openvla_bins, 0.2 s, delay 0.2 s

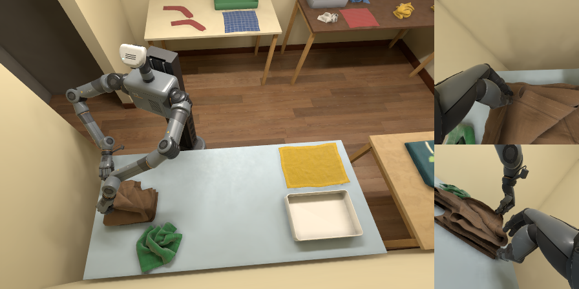R -674 203 1317, 6 93 37, 8 37 -93, 41, tips 17 18 123, 26 76 124, 6 76 125, -15 76 121. L -621 359 1198, 1 46 89, 68 -66 33, 0, tips 15 -37 125, 24 -51 125, 6 -50 125, -13 -48 121. Base. Camera 1329, 0 -47 -88

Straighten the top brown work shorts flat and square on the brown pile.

128 128 128 128 128 128 109 128 128 128 128 128 128 128 128 128 128 128 128 128 128 128 128 128 128 0 128 128 128 128 128 128 128 128 128 128 128 128 128 128 128
